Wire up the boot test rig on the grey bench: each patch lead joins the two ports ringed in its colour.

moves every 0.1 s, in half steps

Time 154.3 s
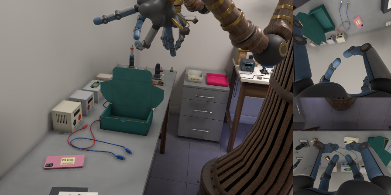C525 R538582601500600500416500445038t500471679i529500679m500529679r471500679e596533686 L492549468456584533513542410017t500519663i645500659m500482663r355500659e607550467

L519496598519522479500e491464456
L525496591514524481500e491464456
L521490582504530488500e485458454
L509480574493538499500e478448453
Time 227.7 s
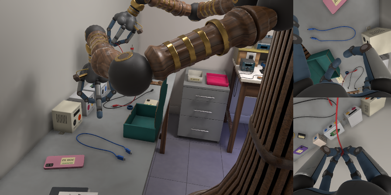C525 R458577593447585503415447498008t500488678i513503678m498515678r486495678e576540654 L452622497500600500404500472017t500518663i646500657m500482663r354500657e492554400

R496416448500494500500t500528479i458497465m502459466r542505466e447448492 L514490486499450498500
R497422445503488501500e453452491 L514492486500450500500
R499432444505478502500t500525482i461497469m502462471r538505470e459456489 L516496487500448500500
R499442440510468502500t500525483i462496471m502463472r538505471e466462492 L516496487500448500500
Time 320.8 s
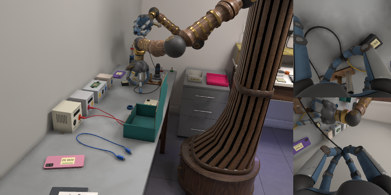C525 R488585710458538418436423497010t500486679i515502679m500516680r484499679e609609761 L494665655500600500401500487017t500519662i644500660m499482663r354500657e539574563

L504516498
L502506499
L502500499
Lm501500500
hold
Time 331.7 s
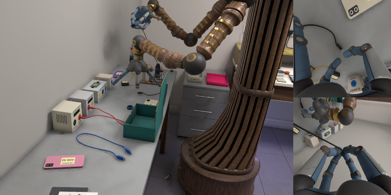C525 R485567674458538418436423497010t500486679i515502679m500516680r484499679e594603757 L493655626500600500504500400017t500518663i643500660m500481663r354500657e562589548

L503498501
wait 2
L498518501500514500500
L496538502500526500500
L497546503500524500500e491494504
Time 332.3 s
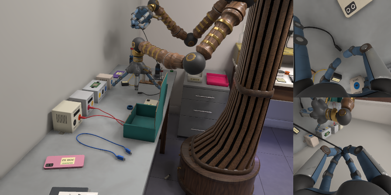C525 R485567674458538418436423497010t500486679i515502679m500516680r484499679e594603757 L492659626500600500494500400017t500518663i643500660m500481663r354500657e561589548

L498542501501518502500i504500496
L500530500
L503518501
L503508501500500500500
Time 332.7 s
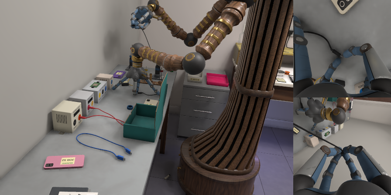C525 R485567674458538418436423497010t500486679i515502679m500516680r484499679e594603757 L492667626500600500486500401017t500518663i643500660m500481663r354500657e561589549

hold
hold
hold
Lt500495500i503500498m500505500
hold
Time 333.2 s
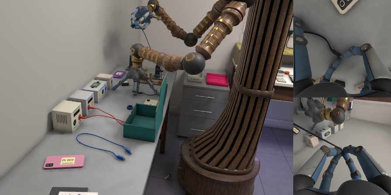C525 R485567674458538418436423497010t500486679i515502679m500516680r484499679e594603757 L492667626500600500485500401015t500517663i644500660m500482663r354500657e561589549

Lt500495500m500505500
Lt500495500m500505500
Lt500495500m500505500
Lt500495500m500505500
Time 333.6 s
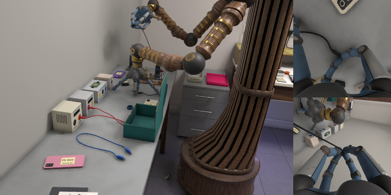C525 R485567674458538418436423497010t500486679i515502679m500516680r484499679e594603757 L492667626500600500485500401001t500510663i646500658m500489663r354500657e561589549

Lt500496500m500505500
Lt500498498i499500501m500504497r501500501
Lt500498497i496500504m500504496r504500504
Lt500496497i494500505m500506496r505500505
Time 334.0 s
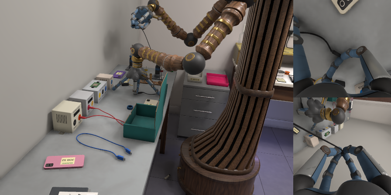C525 R485567674458538418436423497010t500486679i515502679m500516680r484499679e594603757 L492667626500600500485500401000t500508662i645500658m500492662r355500658e561589549

Li494500505
L503498501t500496498m500506497r504500503
Lt500495497i492500506m500507495r504500503
Lt500495496m500508494r505500503
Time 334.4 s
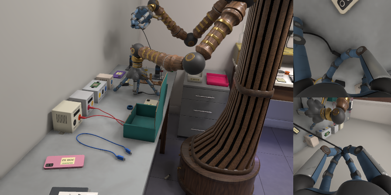C525 R485567674458538418436423497010t500486679i515502679m500516680r484499679e594603757 L492667626500600500485500401000t500507663i639500663m500492663r362500665e561589549

Lt500494496i492500506r504500503
Lt500494495i492500506m500509493
L503498501m500510492
L503494501t500493494m500511491
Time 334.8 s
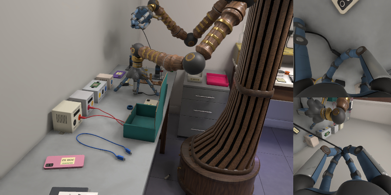C525 R485567674458538418436423497010t500486679i515502679m500516680r484499679e594603757 L492666626500600500485500401000t500507663i636500666m500492663r365500667e561589549

L502480499i495500503m500512491
L502462499t500492493i497500502m500512490
L503454501i498500501m501513490
L503458501t500491493i497500502m501514489
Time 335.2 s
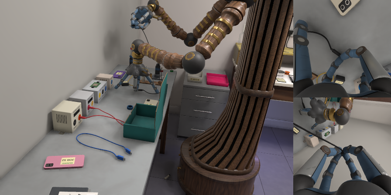C525 R485567674458538418436423497010t500486679i515502679m500516680r484499679e594603757 L492660626500600500486500401000t500507663i631500669m500492663r369500670e560587547

L502472499
Lt500490492i496500502m500515488r498500499
L501498502t500490491m500516487
Li497500502m501517486r499500499
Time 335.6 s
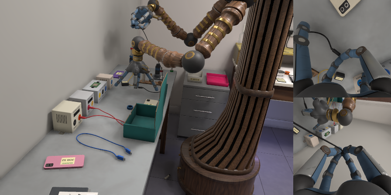C525 R485567674458538418436423497010t500486679i515502679m500516680r484499679e594603757 L492657626500600500485500401000t500507663i626500672m500492663r368500669e560586547

L503498501t500489490i495500503m501517485
Li495500503m501518484r502500501
Lt500488489r505500503
Li497500501r506500504
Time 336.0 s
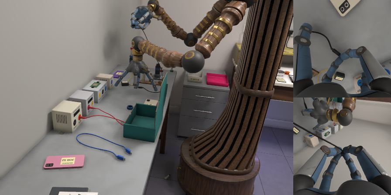C525 R485567674458538418436423497010t500486679i515502679m500516680r484499679e594603757 L492656626500600500485500401000t500507663i622500675m500492663r370500670e560586547

Lr506500504
Li497500501m500519484r505500503
Li496500501r502500501
hold
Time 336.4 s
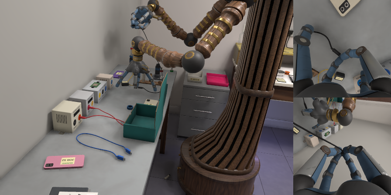C525 R485567674458538418436423497010t500486679i515502679m500516680r484499679e594603757 L492656626500600500485500401000t500507663i616500676m500492663r376500674e560586547

Li498500501r501500500
hold
Lr502500501
Lr504500502
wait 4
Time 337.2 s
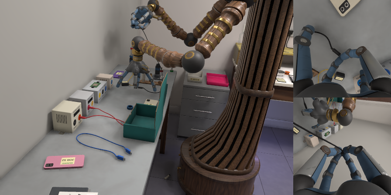C525 R485567674458538418436423497010t500486679i515502679m500516680r484499679e594603757 L492656626500600500485500401000t500507663i616500677m500492663r381500676e560586547

L502494499
R501498497506502500500 L496476495504500500500
R500496494513504499500 L488454488510502498500
R500494489521504498500 L482426477518502497500e499476472
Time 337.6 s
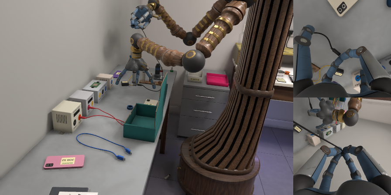C525 R484567674457544421435424493010t500486679i515502679m500516680r484499679e592602758 L490650625501600506485506401000t500507663i616500677m500492663r381500676e560585545

R499496487527506497500 L478408472524502496500e501472465
R498494486529506497500t500516491i478498487m500475485r521501487 L474398470524502496500
R498494486527506497500t500515492i479498488m500477486r520501488 L474398470526502494500
R497494488528506499500t500516491i478498487m500476485r521501487e449452513 L473398472526502494500
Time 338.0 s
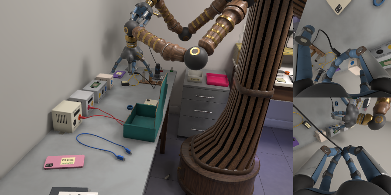C525 R483567671455560434433428480010t500486679i515502679m500516680r484498679e582594761 L484628618505597525484525405000t500507663i616500677m500492663r381500676e560579537

R495496489530506498500t500515492i480498488m500477486r520502488e446448511 L473398472526500496500
R497496488529508497500t500515491i478498487m500476485r521502487 L473398472526500496500
R499494487529508497500i480498488m500477486r520502488 L473400472526502496500
R499494487529506497500 L474400474524502496500e479464487
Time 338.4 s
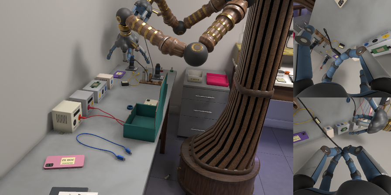C525 R482567668453574452430436468010t500487679i515502679m500516680r484499679e571583762 L478605613508590543484544411000t500507663i616500677m500492663r381500676e559574533

R497496488527506497500 L475398471524502496500e478460488
R497496488527506497500t500514492 L475398471526502496500e477462492
R496494486529506497500 L474400474526502496500e475464497
R498496486530506498500t500515491i478498486m500475485r521501487 L474400474526502496500e471462499
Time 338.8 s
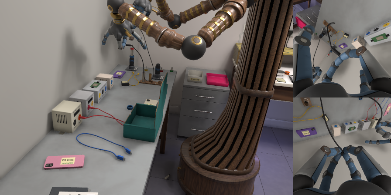C525 R480567666454584471427445459010t500487679i515502679m500516680r484499679e559571758 L472583607512580559484560422000t500507663i616500677m500492663r381500676e555565530

R499496487528506499500i479498487m500477486r520501488 L477404475524502494500e472462501
R499496492521506498500t500514492e464450480 L482424482520500496500e476468504
R500496496514504498500i480498488e474454494 L488446488514500498500e482476503
R502496499508502499500e484466502 L496470495e489482500
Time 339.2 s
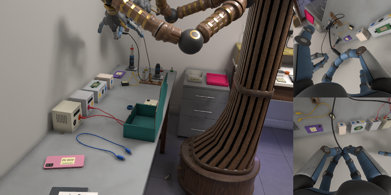C525 R480567664454587485425453454010t500487679i515502679m500516680r484498679e552560755 L467568603514571569485570430000t500507663i616500677m500492663r381500676e551559530

R503496501e492476506 L501486502502500499500e492482497
Re495488504 L502496504502500499500e495488498
L503498501e494496502
hold
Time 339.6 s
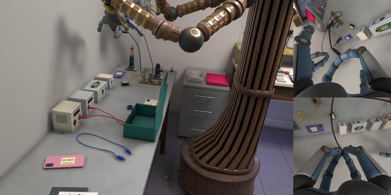C525 R480567664454588486425453454010t500487679i515502679m500516680r484498679e551557756 L467567603514570570486571431000t500507663i616500677m500492663r381500676e551557528

hold
hold
hold
hold
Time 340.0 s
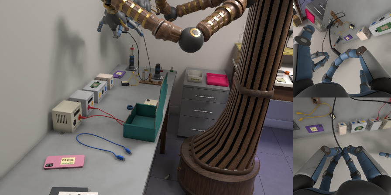C525 R480567664454588486425453454010t500487679i515502679m500516680r484498679e551557756 L467567603514570570486571431000t500507663i616500677m500492663r381500676e551557528

hold
B500504500
B500510500
B500518500
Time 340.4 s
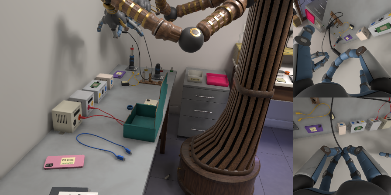C525 R479567662454588485425453454010t500487679i515502679m500516680r484498679e550557754 L467567601514571569486571431000t500507663i616500677m500492663r381500676e550557527

B501524500
B501531500
B501537500
B501542500
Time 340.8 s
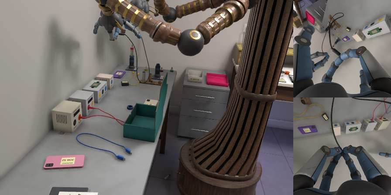C525 R476567647454588485425453454010t500487679i515502679m500516680r484498679e547557741 L464567586514571569486571431000t500507663i616500677m500492663r381500676e548557514

B501546500
B501549500
B501553500
B501556500
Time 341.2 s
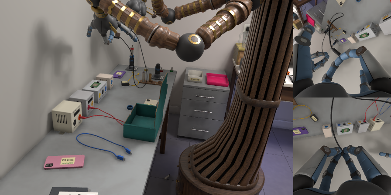C525 R472567625454588486425453454010t500487679i515502679m500516680r484498679e543557720 L459567564514571569486571431000t500507663i616500677m500492663r381500676e543557492

B501557500
B501558500
B502558500
B502557500
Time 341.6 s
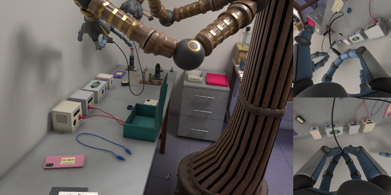C525 R467567599454588486425453454010t500487679i515502679m500516680r484498679e538557694 L454567538514570570486571431000t500507663i616500677m500492663r381500676e538557467

B501555500
B501553500
B501550500
R503498503 B501546500
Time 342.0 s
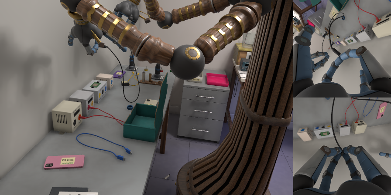C525 R462567577454588486425453454010t500487679i515502679m500516680r484498679e534557671 L450567516514570570486571431000t500507663i616500677m500492663r381500676e534557444

B501541500
B501536500
B501530500
B501523500
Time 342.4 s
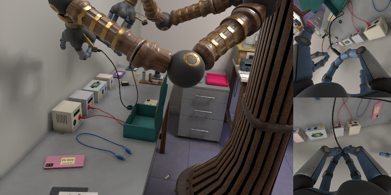C525 R459567562454588486425453454010t500487679i515502679m500516680r484498679e530557656 L446567501514570570486571431000t500507663i616500677m500492663r381500676e530557428

B500517501
B500510500
hold
hold
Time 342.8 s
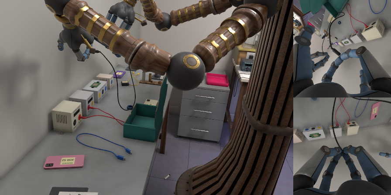C525 R458567559454588486425453454010t500487679i515502679m500516680r484498679e529557651 L446567498514570570486571431000t500507663i616500677m500492663r381500676e529557423

hold
hold
hold
hold
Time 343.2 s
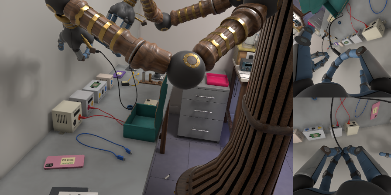C525 R458567559454588486425453454010t500487679i515502679m500516680r484498679e529557651 L446567498514570569486571431000t500507663i616500677m500492663r381500676e529557423

hold
hold
hold
hold
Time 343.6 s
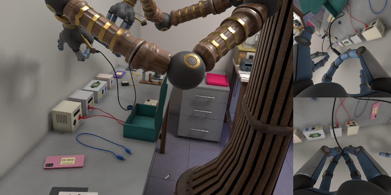C525 R458567559454588486425453454010t500487679i515502679m500516680r484498679e529557651 L446567498514570570486571431000t500507663i616500677m500492663r381500676e529557423

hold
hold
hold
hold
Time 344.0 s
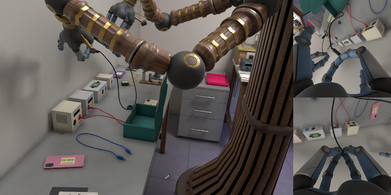C525 R458567559454588486425453454010t500487679i515502679m500516680r484498679e529557651 L446567498514570570486571431000t500507663i616500677m500492663r381500676e529557423

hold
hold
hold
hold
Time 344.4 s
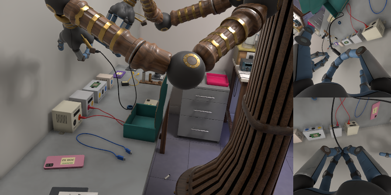C525 R458567559454588486425453454010t500487679i515502679m500516680r484498679e529557651 L446567498514570569486571431000t500507663i616500677m500492663r381500676e529557423

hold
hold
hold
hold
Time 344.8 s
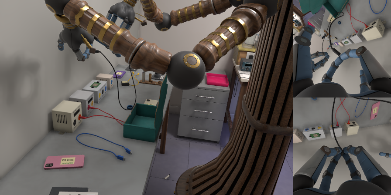C525 R458567559454588486425453454010t500487679i515502679m500516680r484498679e529557651 L446567498514570570486571431000t500507663i616500677m500492663r381500676e529557423

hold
R501502528496498502500 L504500524502500499500
R498508557491498504500 L504504552504500498500
R495512587485498506500 L505506585506500500500
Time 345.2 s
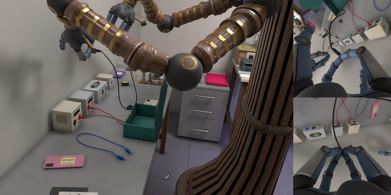C525 R458568566453586481426450455010t500487679i515502679m500516680r484498679e533560656 L446568505515569571486572433000t500507663i616500677m500492663r381500676e528558426

R495514602483496507500e568550576 L504508604508500499500e479522539
R493516609483496507500t500515491i478498487m500476485r521502487e576550573 L506510612510500498500e476520542
R494518604483496507500e579552560 L507512610510500498500e478524546
R493526594486496508500t500514492i480498488m500477486r520502488 L505512606510500498500e478524550
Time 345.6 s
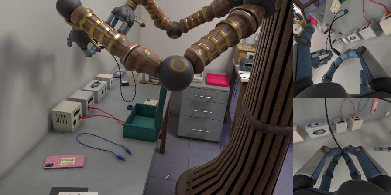C525 R455572589449580469431440460009t500487679i515502679m500516680r484498679e550572671 L447571530516564575487577438000t500507663i616500677m500492663r381500676e524564434

R494538580490496506500t500515491i478498486m500476485r521502487 L505510606510500498500e477522553
R498566553493498503500t500517490i476498485m500473483r524502486 L505514606511498500500e479522554
R500592526t500516491i478498486m500475485r522502487 L503522601509498501500e483524553
R503604512t500515491r521502487 L504548576506500500500e493530546
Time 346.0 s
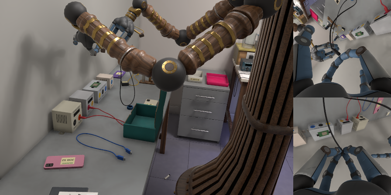C525 R455589599447577465433437461009t500487679i515503679m500516680r484498679e565584675 L447575552517559579488581443000t500507663i616500677m500492663r381500676e520569445

R502608510t500517490i476497485m500473483r524502485 L504576550e506538536
R502606510t500519489i473497483m501470481r526502483 L502596532503498501500t500487488m500518485r502500500e517544530
R503606507t500519488i472497482m501469480r528502482 L503606523e522546526
R503606507 L504612520e520542526
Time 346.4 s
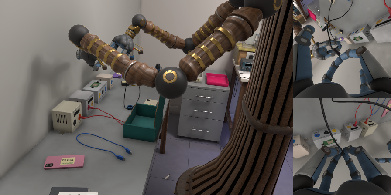C525 R454613601447577465433437462009t500487679i514503679m500515680r485498679e577596670 L447597560517557580488582444000t500507663i616500677m500492663r383500676e524578452

R502606510 L503612518r501500501e517538530
R502598510 L502604516e514532529
R503586507 L504592514e509526527
R503562503 L503568507
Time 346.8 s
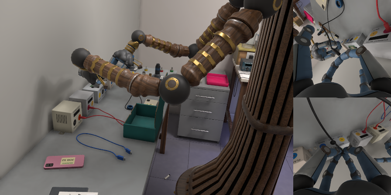C525 R454634603447577465433437462009t500487679i514503679m500515680r485498679e586604664 L448619563517557580488582444000t500507663i616500677m500492663r384500677e528586457

R503536501 L503540501
R503514501t500517489i475497484m500473482r524502484 L501516497
R504504500t500514492i480497488m500477486r519502488 L502506499
hold
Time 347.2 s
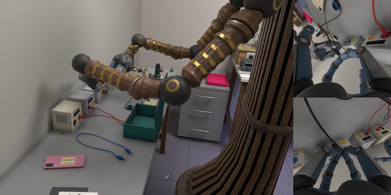C525 R454637603447578465433437462009t500487679i514503679m499516680r485498679e587606663 L447624563516557580488582444000t500507663i616500677m500492663r384500677e529588459

hold
hold
hold
R502498499
L504496498
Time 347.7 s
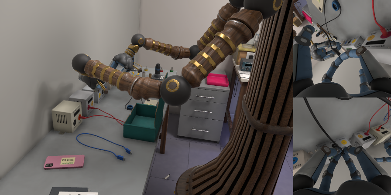C525 R454637603447578465433437462009t500487679i515503679m499515680r484498679e587606662 L447623563516558580488582444000t500507663i616500677m500492663r384500677e529588459

R502498499
hold
L502498499
hold
R502500499505498502500
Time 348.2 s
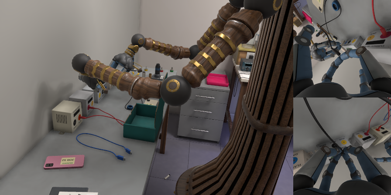C525 R454637603447578466433437461009t500487679i515503679m499515680r484498679e587606662 L447623563516558580488582444000t500507663i616500677m500492663r384500677e529588458

R499516498530492509500
R498536494556486514500
R496550491562490504500t500516490i477497486m501474484r523502486
R496554491557496496500t500518489i475497484m501472482r525502484
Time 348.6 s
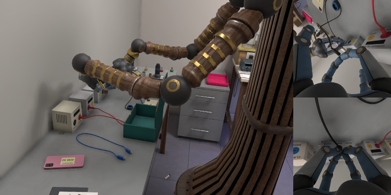C525 R453646602446584492439454435009t500487679i514503679m499515680r484497679e582604662 L447623563516558580488582444000t500507663i616500677m500492663r384500677e529588458

R497552493547500493500t500519488i472497481m501469479r527502482e432474483
R498542496534500494500e445478482
R499524498520500496500
R502512499t500517490i476497485m501473483r524503485
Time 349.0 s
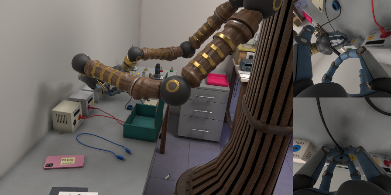C525 R452654602449585510438472427008t500487679i514503679m499515680r485497678e571600659 L447623563516557580488582444000t500507663i616500677m500492663r384500677e529588458

Rt500515491i478497487m501476485r522503487
R503500501t500513492i480497488m501477486r520503488
hold
hold
R500498500
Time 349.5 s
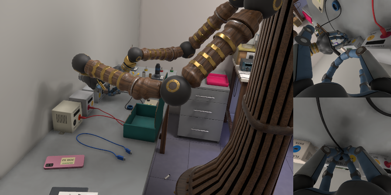C525 R452655602449585510438472427009t500487679i514503679m499515680r484497679e571600658 L447623563516557580488582444000t500507663i616500677m500492663r384500677e529588458

R497498499
R496498500
R494498502
R495498504
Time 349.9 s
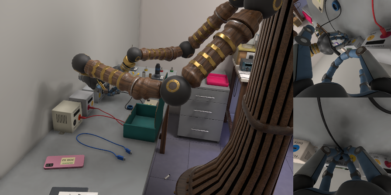C525 R451655602449585510438472427009t500487679i514503679m499515680r484497679e570599658 L447623563516557580488582444000t500507663i616500677m500492663r384500677e529588458

R495498504
R496498502
hold
Rt500515491i479497487m501476485r521503487
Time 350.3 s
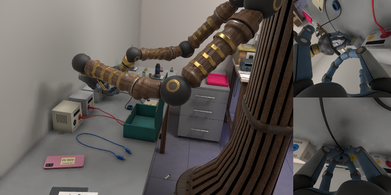C525 R450655602449585510438472427009t500487679i514503679m499515680r484497679e569599658 L447623563516557580488582444000t500507663i616500677m500492663r384500677e529588458

Rt500517490i476497485m501473483r524503485
Rt500519488i472497481m501470479r527503482
R499498503
R496498502
